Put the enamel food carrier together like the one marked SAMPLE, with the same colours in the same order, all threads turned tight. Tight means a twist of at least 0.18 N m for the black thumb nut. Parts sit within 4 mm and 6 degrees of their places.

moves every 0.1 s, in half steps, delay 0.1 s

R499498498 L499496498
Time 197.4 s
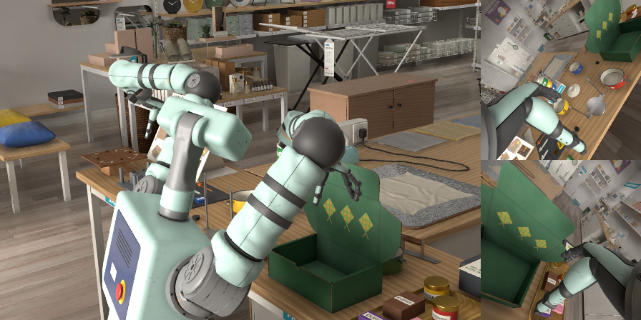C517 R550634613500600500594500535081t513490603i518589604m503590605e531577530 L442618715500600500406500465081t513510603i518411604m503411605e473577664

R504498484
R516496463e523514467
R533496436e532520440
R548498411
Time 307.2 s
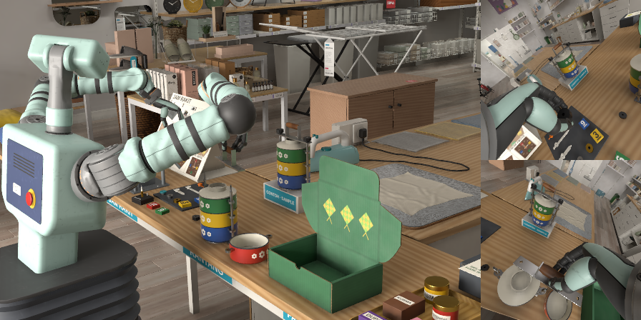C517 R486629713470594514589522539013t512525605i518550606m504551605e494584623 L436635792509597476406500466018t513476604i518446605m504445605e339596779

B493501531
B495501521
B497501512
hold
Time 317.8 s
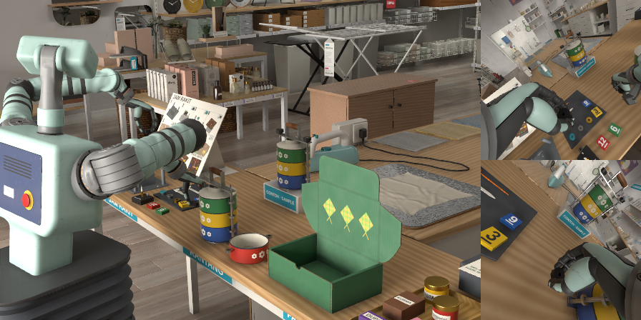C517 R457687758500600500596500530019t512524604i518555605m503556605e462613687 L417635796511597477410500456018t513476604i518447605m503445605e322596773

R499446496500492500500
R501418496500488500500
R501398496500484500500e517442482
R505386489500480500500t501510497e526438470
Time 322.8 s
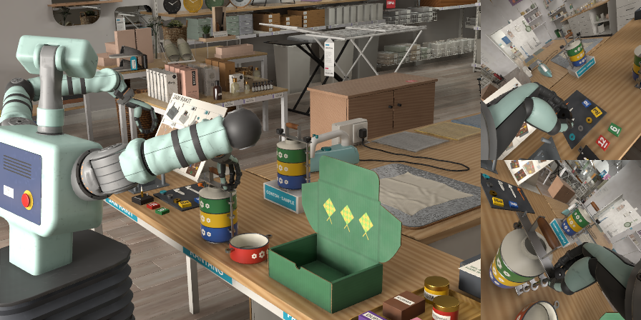C517 R486656707500600501555499583019t513524604i518555605m503557606e497592618 L417635796511597477410500456018t513477605i518447605m504446605e322596773

Rt500497500i500503500m500502500
Rt500495500i500504500m500505500
Rm500503500
hold
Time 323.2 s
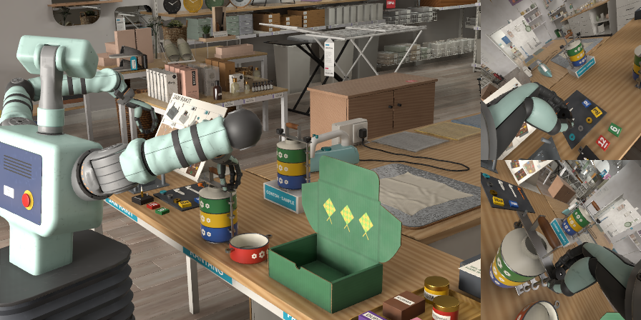C517 R487657707500600500555500583025t513521604i518559605m503559606e497592618 L418635796511597477410500456018t513477605i518447605m504446605e322596773

hold
hold
hold
L513496481500502500500
L528496462500506500500
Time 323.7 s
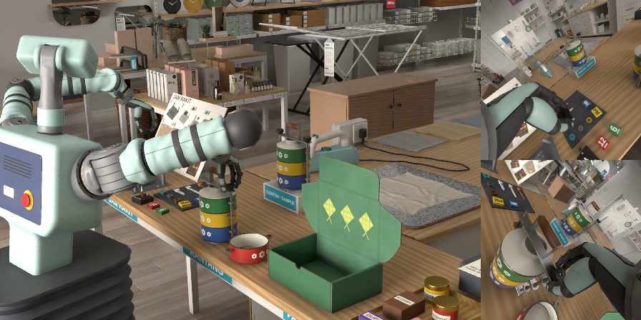C517 R487657707500600501555500583030t513518604i518560605m503561606e497592618 L418635796511597477410500456018t513477605i518447605m504446605e322596773

L546496442500510500500
L558494426500512500500
L567494416500512500500
L570496413500512498500
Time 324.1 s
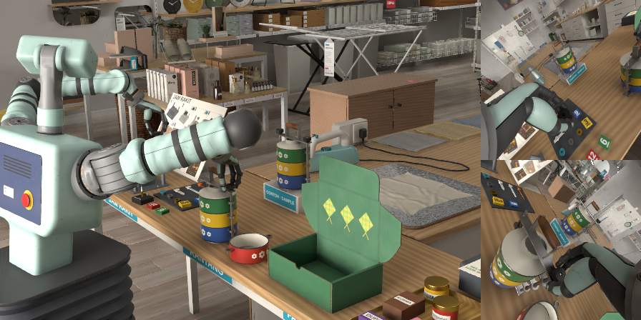C517 R487657707500600500555500583030t513518604i518560605m503561606e497592618 L429635782509597476407499463018t513477605i518447605m504446605e328595774

L570496413500514498500
L570496411500514500500e577488497
L570494413500514500500
L570494413500514498500
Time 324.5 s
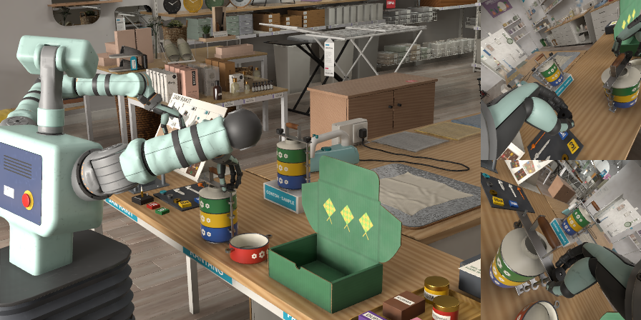C517 R487657707500600500555500583030t513518604i518560605m503561606e497592618 L445634763506597475404499473018t513477605i518447605m504446605e343594775

L570494413500514498500
L568498412499514498500
L564514417500514498500t503485496
R498498500 L556532428500516498500
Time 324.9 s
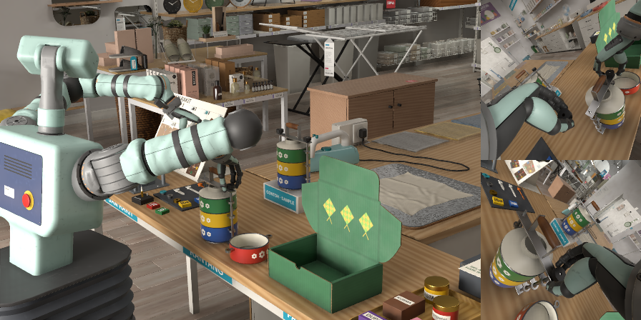C517 R487657707500600501555500583030t513518604i518560605m503561606e497592618 L461635744504597475401500484018t513477605i518447605m504446605e362593771

L535550453500514498500
L513562481499508498500
L501554496499504498500
L496538501500502500500
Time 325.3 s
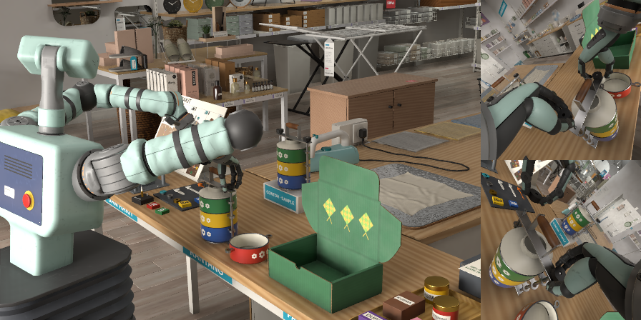C517 R487657707500600501555500583030t513518604i518560605m503561606e497592618 L468647735502597475400500492018t514477605i518447605m504446605e373599769

L494520499
Le502500499
hold
hold
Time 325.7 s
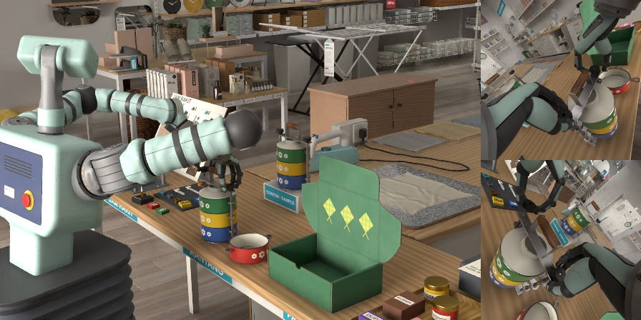C517 R487657707500600501555500583030t513518604i518560605m503561606e497592618 L468651735502597475400500493018t514477605i518447605m504446605e374602769

hold
hold
L496496501
L495496503
hold
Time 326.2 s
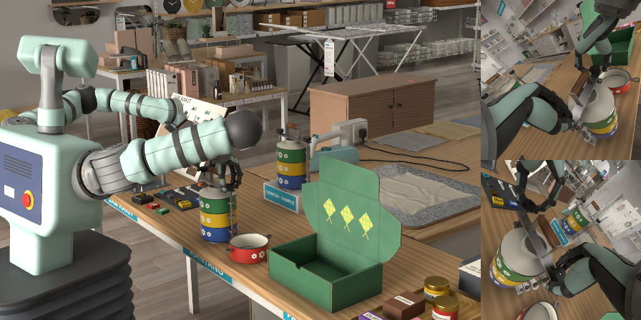C517 R487657707500600501555500583030t513518604i518560605m503561606e497592618 L467651736502597475400500493018t514477605i518447605m504446605e373602769

hold
hold
L498500500
L498502500500500498500
L499506498
